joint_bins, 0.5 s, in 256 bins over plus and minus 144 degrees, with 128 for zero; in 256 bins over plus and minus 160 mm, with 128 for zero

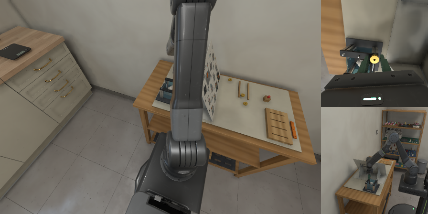R joints -23 42 92 0 46 12, 523 124 122, 0 0 -100, 19 -98 0, 32. Torso joints 498. Base. Camera -101 26 728, 53 20 -82, 35 -94 0

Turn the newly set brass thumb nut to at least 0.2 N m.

128 128 128 128 128 101 1 128 128 128 128
